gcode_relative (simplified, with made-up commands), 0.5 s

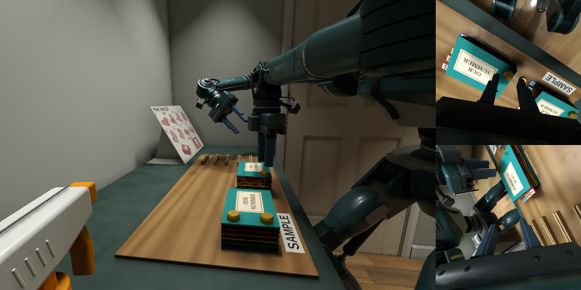R 382 -283 811, -51 59 -62, 47 -41 -78, 42. L 371 -83 742, 0 0 -100, 1 100 0, 35. Base. Camera 578 390 887, -17 -96 -21, -98 17 0

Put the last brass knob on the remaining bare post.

T2 G91 G1 X8.2 Y15.4 Z7.8 A-0.2 B-0.4 C32.9 S37.6
